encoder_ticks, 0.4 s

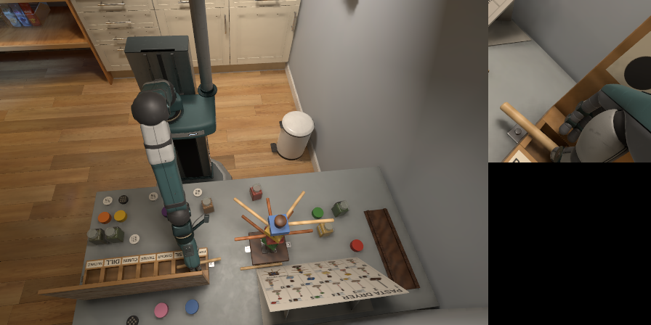R joints -8 47 105 -12 2, 648 103 67, 5 3 -100, 99 12 6, 18, tips 15 30 124, 21 63 125, 4 63 125. Torso joints 696. Base. Camera 841 231 1115, -51 7 -86, 9 100 3
1953,2580,3247,1908,2072,18,15,30,124,21,63,125,4,63,125,696,0,0,2048

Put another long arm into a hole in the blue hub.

1953,2614,3231,1901,2077,18,15,30,124,21,64,126,4,63,125,696,0,0,2048
